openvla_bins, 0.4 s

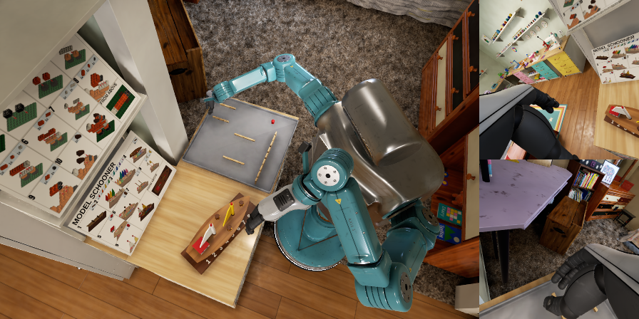R -146 -240 1434, -22 63 75, -22 -78 59, 23, tips 15 28 124, 21 66 125, 4 66 125. L 76 137 722, 0 46 89, 90 -39 20, 96, tips 15 12 123, 21 -106 124, 4 -106 125. Base. Camera 1273, 0 -47 -88

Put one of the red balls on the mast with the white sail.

138 94 152 153 162 167 62 128 128 128 128 128 128 128 128 128 128 128 128 128 128 128 255 128 128 128 128 128 128 128 128 128 128 128 128
